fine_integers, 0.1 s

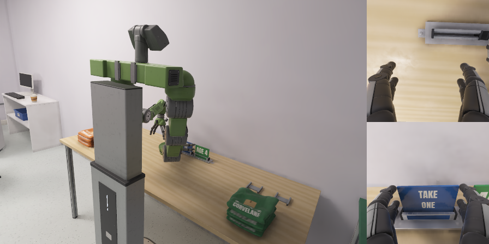R 615 133 73, 99 1 -16, 1 -100 0, 126, tips 19 -72 147, 18 72 146, -18 72 147, -18 -72 147. L 542 358 105, -10 -1 -99, 1 -100 0, 126, tips 19 74 147, 18 -74 147, -18 -74 147, -18 74 147. Base. Camera -680 -797 733, 77 57 -29, 61 -79 6
61525,13311,7330,-23873,-148,-20381,12610,1852,-7204,14665,1842,7235,14644,-1842,7238,14680,-1842,-7213,14702,54203,35792,10501,31327,110,-1584,12610,1901,7423,14707,1842,-7405,14674,-1842,-7359,14661,-1842,7424,14655,0,0,0

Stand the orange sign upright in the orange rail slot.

60975,13318,7309,-23870,-143,-20384,12610,1852,-7202,14719,1842,7173,14714,-1842,7214,14684,-1842,-7154,14741,54198,35792,10502,31329,110,-1582,12610,1897,7367,14731,1842,-7369,14666,-1842,-7289,14721,-1842,7344,14646,3,-20,-1
